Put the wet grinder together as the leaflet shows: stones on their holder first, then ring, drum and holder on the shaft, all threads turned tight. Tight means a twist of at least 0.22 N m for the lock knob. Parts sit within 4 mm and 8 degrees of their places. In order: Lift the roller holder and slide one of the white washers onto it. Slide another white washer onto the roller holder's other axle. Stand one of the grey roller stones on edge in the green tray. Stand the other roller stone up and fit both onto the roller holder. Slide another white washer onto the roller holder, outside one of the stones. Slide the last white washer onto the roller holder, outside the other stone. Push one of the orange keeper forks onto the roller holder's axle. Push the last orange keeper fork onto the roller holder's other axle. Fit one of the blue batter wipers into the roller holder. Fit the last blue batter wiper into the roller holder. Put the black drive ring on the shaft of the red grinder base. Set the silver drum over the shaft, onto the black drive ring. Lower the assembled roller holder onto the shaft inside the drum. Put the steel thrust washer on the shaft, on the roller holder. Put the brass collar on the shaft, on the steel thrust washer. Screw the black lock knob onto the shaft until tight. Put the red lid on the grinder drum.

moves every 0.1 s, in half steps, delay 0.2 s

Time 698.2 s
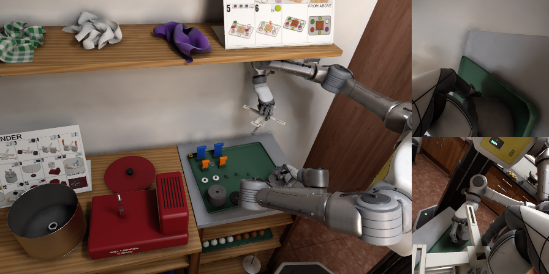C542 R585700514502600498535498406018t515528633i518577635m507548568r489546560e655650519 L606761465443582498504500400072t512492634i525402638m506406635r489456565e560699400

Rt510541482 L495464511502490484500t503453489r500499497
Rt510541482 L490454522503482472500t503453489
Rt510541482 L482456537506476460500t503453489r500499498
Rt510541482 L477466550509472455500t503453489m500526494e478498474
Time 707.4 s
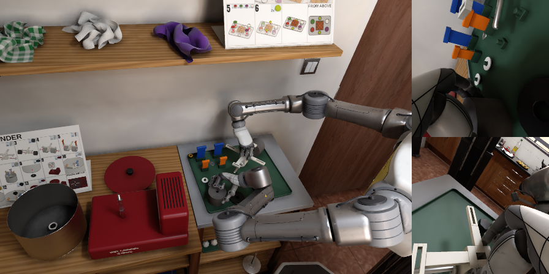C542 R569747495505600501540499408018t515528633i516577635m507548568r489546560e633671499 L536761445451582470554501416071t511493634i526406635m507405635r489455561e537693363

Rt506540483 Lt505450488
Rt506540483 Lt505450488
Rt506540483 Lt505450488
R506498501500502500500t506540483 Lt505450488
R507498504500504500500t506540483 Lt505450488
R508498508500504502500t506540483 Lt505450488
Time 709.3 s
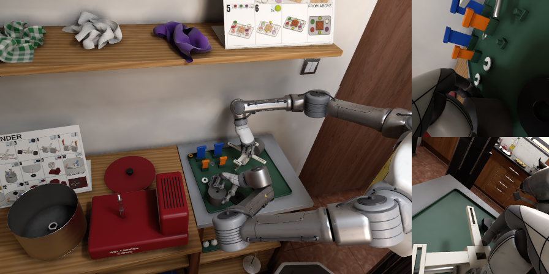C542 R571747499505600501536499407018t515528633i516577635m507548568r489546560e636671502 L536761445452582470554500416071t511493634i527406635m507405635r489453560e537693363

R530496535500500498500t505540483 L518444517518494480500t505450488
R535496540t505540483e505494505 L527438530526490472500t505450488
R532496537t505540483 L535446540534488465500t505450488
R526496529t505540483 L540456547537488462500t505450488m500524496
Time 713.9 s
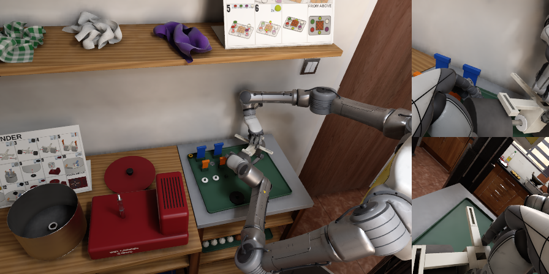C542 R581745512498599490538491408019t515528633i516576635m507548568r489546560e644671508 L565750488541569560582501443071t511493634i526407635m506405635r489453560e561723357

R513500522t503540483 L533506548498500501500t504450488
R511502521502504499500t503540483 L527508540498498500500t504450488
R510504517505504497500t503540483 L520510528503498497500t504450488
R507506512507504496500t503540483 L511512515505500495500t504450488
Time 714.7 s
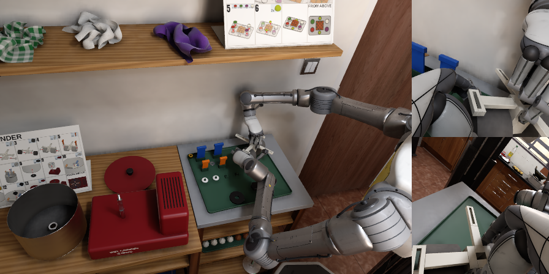C542 R582747514503600496536495407018t515528633i517577635m507548568r489546560e643670508 L573755500544564563582500443071t511493634i526406635m507405635r489453560e569728365

R501498488509500496500t502540483 L501504490507500496500t500497500i500501500m500501500
Rt502540483 Lt500501500i500499500m500499500
Rt502540483 L502498499
R502498499t502540483 Lt500500499i500499500m500499500
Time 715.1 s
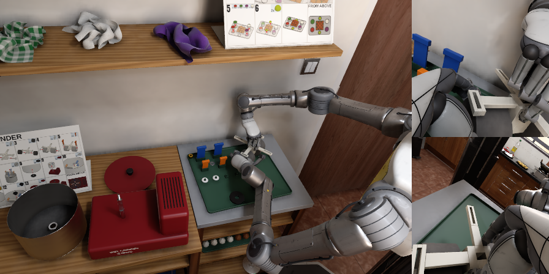C542 R581748512506600501536499407019t515528633i517577635m507548568r489546560e642670507 L572757498546560566582500443075t511496634i525405635m506403636r489453560e571730362

Rt502540483 Lt500500499i500499500
Rt502540483 Lt499503500i500495500m500496500
Rt502540483 Lt499507500i500493500m500492500r500502505
Rt502540483 L501498496t499508500i500491500m500490500r500503507
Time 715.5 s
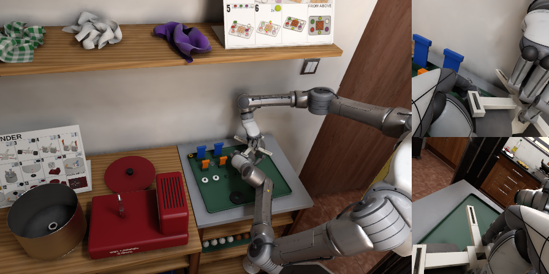C542 R581748512506600501536499407019t515528633i517577635m507548568r489546560e642670506 L572757498545560566582500443080t511498633i525402635m506401636r489453560e571730362

R503496497t502540483 L500498494t499507500i500492501m500490500r500503507
Rt502540483 L498498491i500493500m500493499r500501506
R501496494t502540483 L498498491i500497500m500497500
Rt502540483 Li500500499m501500500r500500503
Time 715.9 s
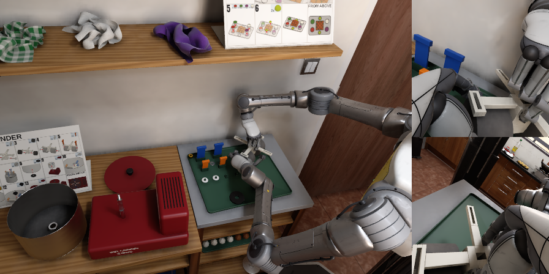C542 R581748512506600501536499407019t515528633i517577635m507548568r489546560e642670506 L571757498545560566582500443099t509506633i526391636m506390636r489457568e571730361

Rt502540483i506457481 Li500502500m500502500
Rt502540483 Lm500503500
Rt502540483 Lt500499500
Rt502540483
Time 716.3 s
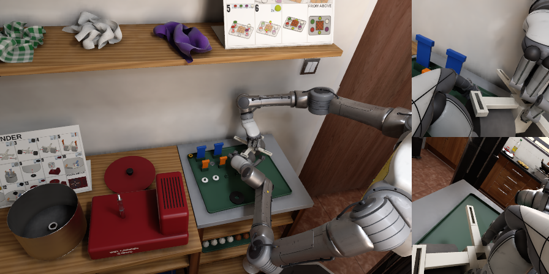C542 R580748512506600501536499407018t515528633i518577635m507548568r489546560e642671506 L571757497545560566582500443098t509506633i526392636m507391635r489457571e571730361

R502496499t502540483 L501496496
Rt502540483 L498492493
Rt502540483 L491486485
Rt502540483 L486476476e472484480
Rt502540483 L479468468e464480472
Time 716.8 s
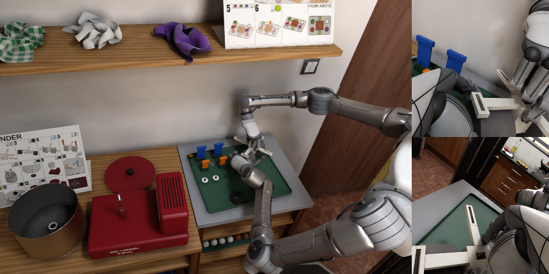C542 R580748512506600501536499407018t515528633i518577635m507548568r489546560e642671506 L570756496545560566582500443097t510505633i526393636m507392636r489457571e570730360

Rt502540483 L478458465e462476472
Rt502540483 L479456468e463476474
Rt502540483 L486462476e471478482
Rt502540483 L493474486e480484491
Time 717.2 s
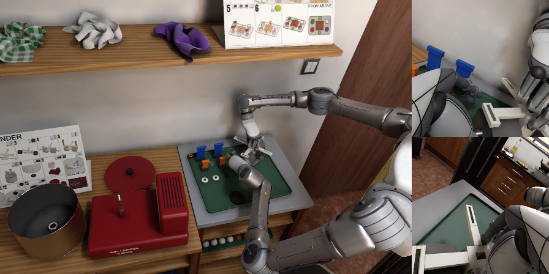C542 R580748512506600501536499407018t515528633i518577635m507548568r489546560e642671506 L566749490545560566583500444096t510505633i526393636m507392636r489457571e563725353

Rt502540483 Le488490499
Rt502540483 L500496498
Rt502540483
Rt502540483 L502498499
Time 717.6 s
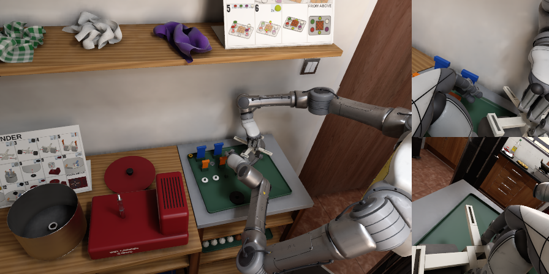C542 R580748512506600501536499407018t515528633i518577635m507548568r489546560e642671506 L564745487545560566582500443096t510505633i526393636m507392636r489457571e560723351

Rt503540483
Rt503540483
Rt503540483
Rt503540483 L502496500
Rt503540483
Rt503540483
Rt503540483
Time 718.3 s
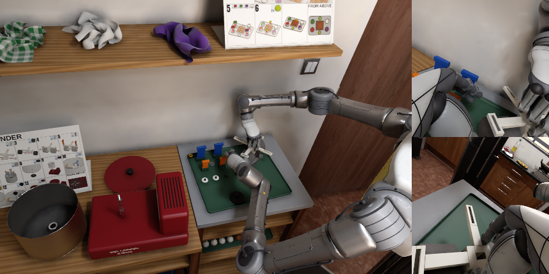C542 R580748512506600501536499407018t515528633i518577635m507548568r489546560e642671506 L565745488545560566582500443096t510505633i526393636m507392636r489457571e560723352

Rt503540483
Rt503540483 Li499499500m500503500
Rt503540483 Lt500502500i497498499m499524496
Rt503540483 Lt500503500i494496499m499545479
Rt503540483 Lt499504500i492496499m500553456
Rt503540483 Lm501536452
Rt503540483 Lt500502500m501515467
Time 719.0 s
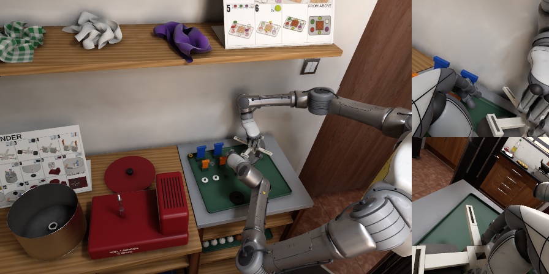C542 R580748512506600501536499407018t515528633i518577635m507548568r489546560e642671506 L565745488545560566582500443079t509508633i520388635m505438614r489457571e560723352

Rt503540483
Rt503540483 Lm500500496
Rt503540483 Lt500499500
Rt503540483 L502496499500502502500t501496501i500504501
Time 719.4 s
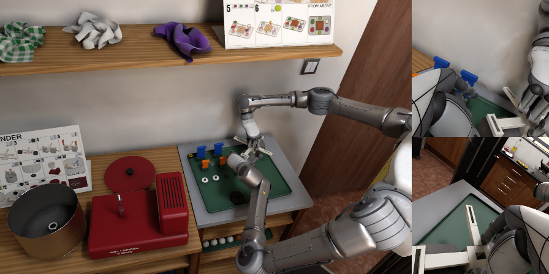C542 R580748512506600501536499407018t515528633i518577635m507548568r489546560e642671506 L565745488545560566582500443074t509510633i516388634m506453581r489457571e560723352

Rt503540483 L500490500495504505500t501493501i500507501
Rt503540483 L494484499487508509500t502491501i500510501
Rt504540483 L488478497482514514500t502490500i500510500
Rt504540483 L485476494477518517500t502491500i500510500
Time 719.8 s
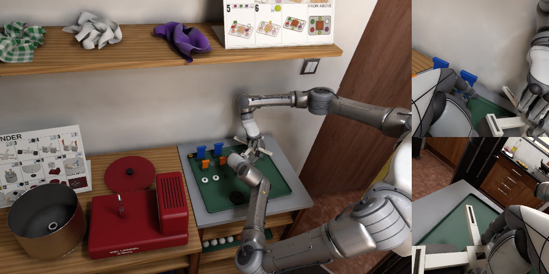C542 R580748512506600501536499407018t515528633i518577635m507548568r489546560e642671506 L564744488545563563581500442065t510505634i517394636m506453580r489457571e556719353

Rt504540483i505457481 L477476492477520519500t502491500i500510500
Rt504540483 L474480489476522521500t502490500i500510500e431404526
Rt504540483 L472486489476522523500t502490500i500511500e442406526
Rt504540483 L472490487477522525500t502490500i500511500e454414527
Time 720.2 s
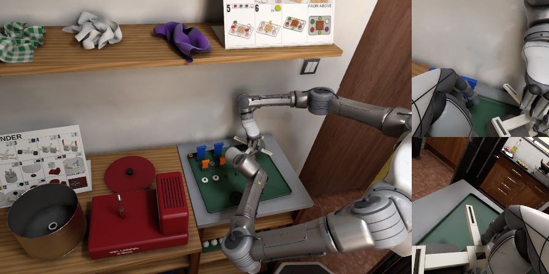C542 R580748512506600501536499407018t515528633i518577635m507548568r489546560e642671506 L560740486544577547573500432047t511493634i517407636m506453580r489457571e542702357

Rt504540483 L472496487477522525500t502490500i500505500
Rt504540483 L472500487479520528500t501493500i500505500
Rt504540483 L472504487480518530500t500496499i501508499m500500499
Rt504540483 L472508487480518530500t499504500i499501500m500501500
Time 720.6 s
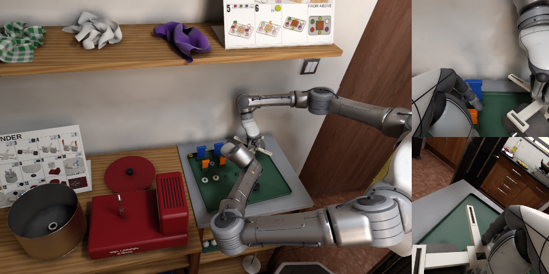C542 R580748512506600501536499407018t515528633i517577635m507548568r489546560e642670507 L553740482532592524560500420028t514479634i517418636m506453580r489457571e534687362

Rt504540483 L472514487480516530500t500502500i499500500
Rt504540483 L474518487481516532500t500496500i500504500
Rt504540483 L477522486481516534500t501480497i502519496m500500497r500500498
Rt504540483 L479526486481514534500t500499500i500499500m500499500r500500501
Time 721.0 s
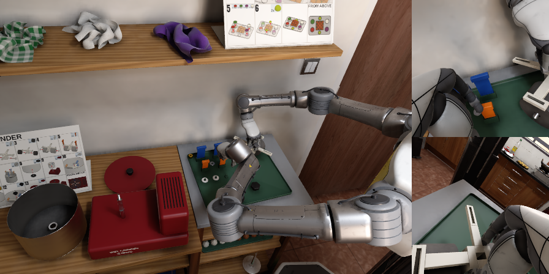C542 R580748512506600501536499407018t515528633i517577635m507548568r489546560e642670507 L545744479512599508549501413026t514480634i516421636m507454580r489457571e532680366

Rt504540483 L479528486483512533500t499504501r500500501
Rt504540483 L481532487485512533500r500500501e507498529
Rt504540483 L482534489485514535500
Rt504540483 L486536490485514533500t500501500
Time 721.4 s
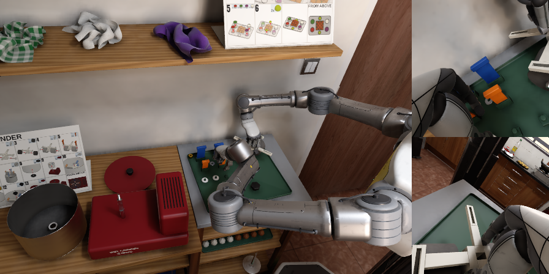C542 R580748512506600501536499407018t515528633i517577635m507548568r489546560e642670507 L539750476487599495540501408024t514477634i517421635m507453580r489457572e532678371

Rt504540483 L490536491488512532500
Rt504540483 L492530492491508527500
Rt504540483 L497520495493506519500
Rt504540483 L499510496496504509500
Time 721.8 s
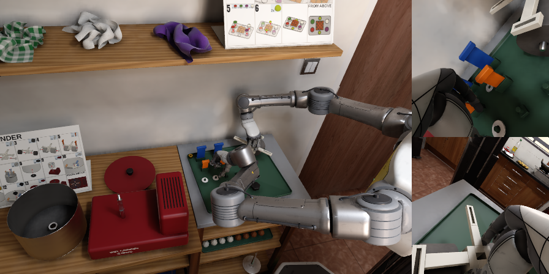C542 R580748512506600501536499407018t515528633i517577635m507548568r489546560e642670507 L535758474464593488532500405025t514478634i517421636m507453580r489457571e535681375

Rt504540483
Rt504540483 L502498499
Rt504540483
Rt504540483
